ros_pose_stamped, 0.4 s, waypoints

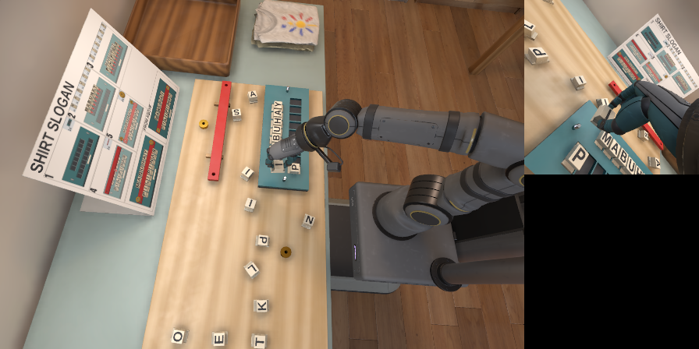R 437 -64 105, 1 0 -100, 99 13 1, 11, tips 13 21 105, 13 54 105, 6 37 54. Base. Camera 500 223 739, -4 -38 -93, -100 -7 7
pose: {position: {x: 0.4368, y: -0.0642, z: 0.1053}, orientation: {x: 0.661, y: 0.751, z: 0.005, w: 0.004}}
gripper: {position: 0.0114}
thumb: {thumb_x: 0.0131, thumb_y: 0.0213, thumb_z: 0.1048}
index: {index_x: 0.0131, index_y: 0.0535, index_z: 0.1051}
middle: {middle_x: 0.0055, middle_y: 0.0372, middle_z: 0.0542}
base: {forward: 0.0000, left: 0.0000, turn_left: 0.000}

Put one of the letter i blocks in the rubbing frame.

pose: {position: {x: 0.3860, y: -0.1137, z: 0.0813}, orientation: {x: 0.703, y: 0.712, z: 0.001, w: 0.001}}
gripper: {position: 0.0000}
thumb: {thumb_x: 0.0139, thumb_y: 0.0298, thumb_z: 0.1026}
index: {index_x: 0.0140, index_y: 0.0466, index_z: 0.1032}
middle: {middle_x: 0.0055, middle_y: 0.0372, middle_z: 0.0548}
base: {forward: 0.0000, left: 0.0001, turn_left: 0.000}
